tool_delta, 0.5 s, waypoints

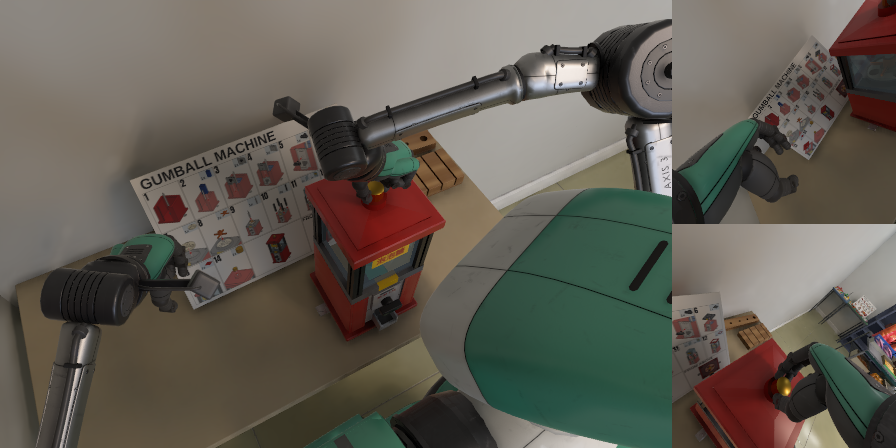R 63 572 449, 0 100 1, 67 -1 75, 18, tips 13 29 124, 24 61 125, 6 64 125, -10 43 56, -22 42 51. L -225 610 300, -1 100 1, 8 1 -100, 39, tips 14 -20 124, 24 -74 126, 7 -74 126, -10 -40 66, -21 -39 59. Base. Camera 925, 1 83 56, 100 -1 0

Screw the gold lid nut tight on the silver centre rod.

R499500496500500500505t499497500i500503500m500503500r500499500l501499501 L500501500500500500499t500500500i500499500m500500500r500500500l500500500 B500500500
